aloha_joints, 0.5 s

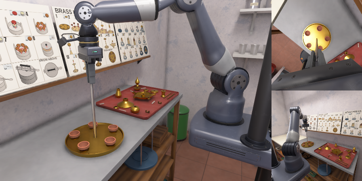R joints -40 41 54 0 85 156, 483 350 251, 0 0 -100, 90 -44 0, 12. Torso joints 479. Base. Camera 1 829 427, 49 -81 -31, -85 -52 0
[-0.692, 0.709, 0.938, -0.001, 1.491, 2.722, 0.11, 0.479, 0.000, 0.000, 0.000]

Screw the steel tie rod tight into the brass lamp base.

[-0.691, 0.706, 0.946, 0.003, 1.480, 2.929, 0.00, 0.479, 0.000, 0.000, 0.000]
